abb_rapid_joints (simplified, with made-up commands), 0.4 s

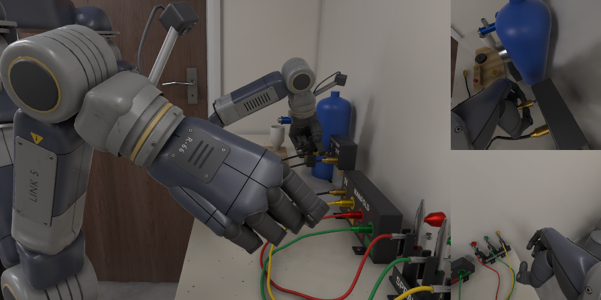R joints 37 33 1 120 28 -101 43, 482 -351 1021, 52 48 -71, 68 -73 0, 16, tips 17 25 106, 17 69 107, 6 43 74, -10 40 66, -21 40 59. L joints -8 55 5 62 -26 -102 97, 652 211 892, 33 -28 -90, 2 -95 31, 2, tips 17 -35 105, 19 -58 108, 7 -45 62, -11 -43 55, -22 -42 50. Torso joints 523. Base. Camera 434 -664 1179, -3 96 -29, 100 3 0
T_ROB_R: MoveAbsJ [37.5,33.2,1.1,119.9,28.3,-101.5,43.3], v10, fine, tool0;
T_ROB_R: g_MoveTo 16.4;
T_ROB_R: Set_thumb [17.3,24.7,106.0];
T_ROB_R: Set_index [17.1,69.0,107.4];
T_ROB_R: Set_middle [6.2,43.3,74.1];
T_ROB_R: Set_ring [-10.3,40.1,66.4];
T_ROB_R: Set_little [-21.1,39.6,59.0];
T_ROB_L: MoveAbsJ [-8.2,55.1,4.6,62.0,-26.0,-101.8,96.6], v10, fine, tool0;
T_ROB_L: g_MoveTo 1.7;
T_ROB_L: Set_thumb [17.1,-34.7,105.3];
T_ROB_L: Set_index [18.5,-57.6,107.6];
T_ROB_L: Set_middle [6.5,-45.2,62.3];
T_ROB_L: Set_ring [-10.5,-43.2,55.2];
T_ROB_L: Set_little [-22.1,-41.6,50.4];
Set_torso [522.8];
Set_base [0.0,0.0,0.0];

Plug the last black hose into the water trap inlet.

T_ROB_R: MoveAbsJ [37.5,33.2,1.1,119.8,28.3,-101.4,43.3], v10, fine, tool0;
T_ROB_R: g_MoveTo 16.8;
T_ROB_R: Set_thumb [17.1,24.7,105.9];
T_ROB_R: Set_index [17.1,69.2,107.4];
T_ROB_R: Set_middle [6.2,43.7,73.6];
T_ROB_R: Set_ring [-10.4,40.4,65.6];
T_ROB_R: Set_little [-21.5,39.6,58.6];
T_ROB_L: MoveAbsJ [-8.2,55.5,4.6,61.5,-26.0,-101.4,96.7], v10, fine, tool0;
T_ROB_L: g_MoveTo 0.0;
T_ROB_L: Set_thumb [21.7,-62.9,86.1];
T_ROB_L: Set_index [25.5,-30.5,84.2];
T_ROB_L: Set_middle [6.5,-45.1,62.4];
T_ROB_L: Set_ring [-10.8,-43.6,55.0];
T_ROB_L: Set_little [-21.3,-40.7,51.1];
Set_base [0.1,0.0,0.0];
